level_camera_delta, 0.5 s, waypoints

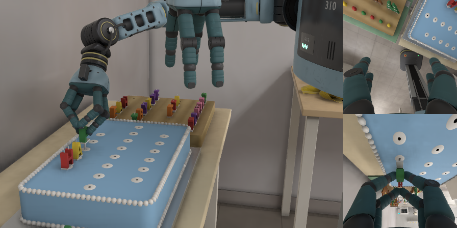R -191 318 874, -12 81 -58, 98 0 -21, 7, tips 19 -11 130, 19 12 131, -19 5 127, -19 -5 128. L 30 130 608, 0 100 0, -20 0 98, 112, tips 19 66 131, 19 -66 131, -19 -66 131, -19 66 131. Base. Camera 1314, 0 31 95, 100 -1 0

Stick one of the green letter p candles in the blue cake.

R500517500500500499493t500520490i498466478m500477485r500523485 L499500500500500500500 B500500500
